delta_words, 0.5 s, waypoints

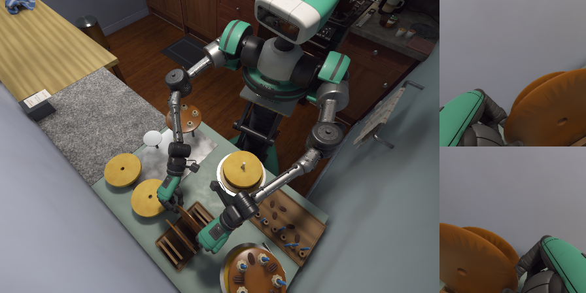R -143 760 167, 26 85 -46, -69 -17 -70, 0, tips 15 37 124, 17 53 126, 6 44 68, -10 40 60, -21 39 54. L -43 743 71, -21 98 -2, 70 17 69, 0, tips 15 -38 124, 17 -55 125, 7 -44 68, -10 -40 60, -21 -39 54. Base. Camera 887, 1 87 50, 100 -1 0

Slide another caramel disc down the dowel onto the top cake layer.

R right 13 up 53 away 25 tipnear 9 tipleft 10 open 1t501510496i502489496m500500496r500501497l500500498 L right 4 up 50 away 16 tipnear 4 cw 14 tipleft 12t501489496i502511496m500499496r500498497l500499498 B500500500
